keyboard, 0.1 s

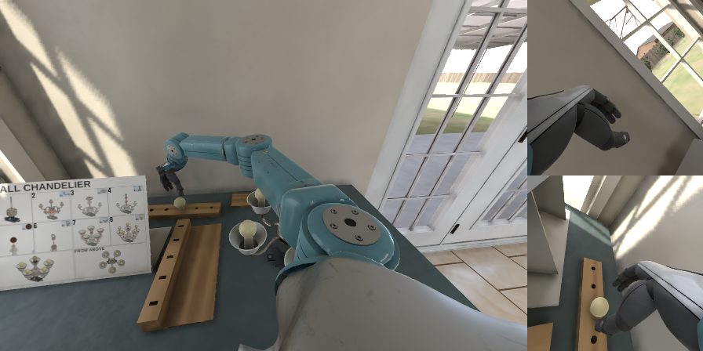R -356 398 580, 5 100 -3, -84 6 54, 68, tips 15 5 124, 21 89 125, 4 88 126. L -553 -167 -405, -54 82 18, 78 57 -25, 30, tips 16 -24 124, 21 -69 125, 4 -69 125. Base. Head -72 30. Camera 532, 0 49 87, 100 0 0

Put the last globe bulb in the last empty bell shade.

R> a1 f10 w2
